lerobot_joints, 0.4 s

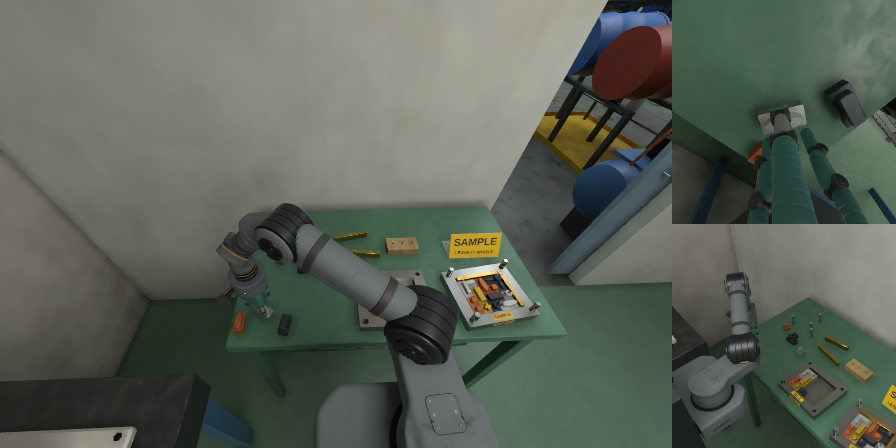R joints -3 -55 66 74 -12 47 49, 455 394 870, 0 0 -100, -4 -100 0, 43. Torso joints 860. Base. Camera 20 165 1695, 70 -3 -72, -4 -100 0
{"j1.pos": -3.5, "j2.pos": -54.8, "j3.pos": 66.3, "j4.pos": 73.6, "j5.pos": -12.4, "j6.pos": 47.0, "j7.pos": 48.7, "grip.pos": 34, "t1.pos": 860.1, "forward.pos": 0.0, "left.pos": 0.0, "turn_left.pos": 0.0}

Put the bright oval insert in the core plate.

{"j1.pos": -3.7, "j2.pos": -54.6, "j3.pos": 68.0, "j4.pos": 73.0, "j5.pos": -11.9, "j6.pos": 45.4, "j7.pos": 49.1, "grip.pos": 34, "t1.pos": 860.0, "forward.pos": -0.2, "left.pos": 0.0, "turn_left.pos": 0.0}
